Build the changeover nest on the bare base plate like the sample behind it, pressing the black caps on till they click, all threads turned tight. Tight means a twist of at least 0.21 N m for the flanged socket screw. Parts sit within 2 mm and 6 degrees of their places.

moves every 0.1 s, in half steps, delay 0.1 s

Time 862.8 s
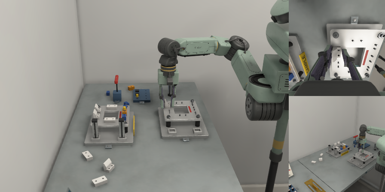C524 R528649568499600500600501502031e608601610

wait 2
R500486500
R500470500
R500458500
R498452502500498500500
R487442508500490500500
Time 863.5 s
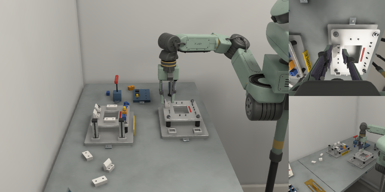C524 R528641568499600500600501502031e608598608

R472438518500484498500
R448452533500478498500
R428472550500474500500
R415492558502470500500
R413502558502472500500
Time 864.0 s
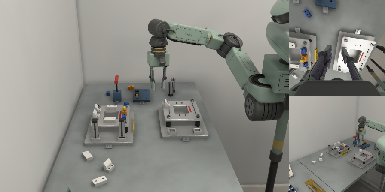C524 R514631578500600499597500522031e595597606

R415514558502472502500
R418524555502474502500
R428534550502476502500
R439540540502478502500
R448548535502478502500
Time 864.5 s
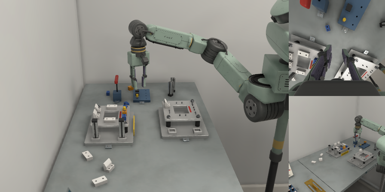C524 R495637591501600500590500543031e580603603

R454552530500480502500
R458558530500480502500
R461560527502480502500
R467556523502482502500
R472550518502486502500
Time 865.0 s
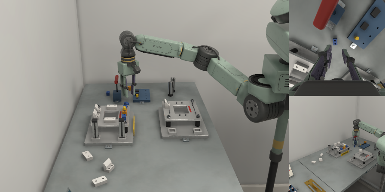C524 R485651598500600500581500558031e572611602

R483530510500490502500
R495512505500496500500
hold
hold
R500512498
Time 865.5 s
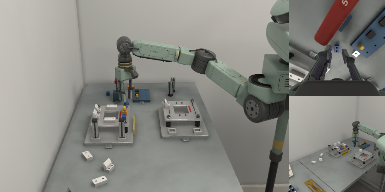C524 R482655599500600500579500562031e571613601

R500526500
R500536500
R500534500
R500522500
hold
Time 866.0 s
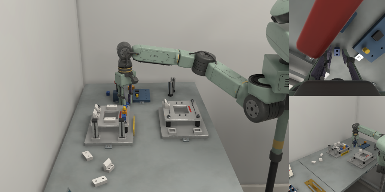C524 R482662599500600500579500562031e571616602

hold
R500498500500502502469
hold
R500500500500500500500
hold
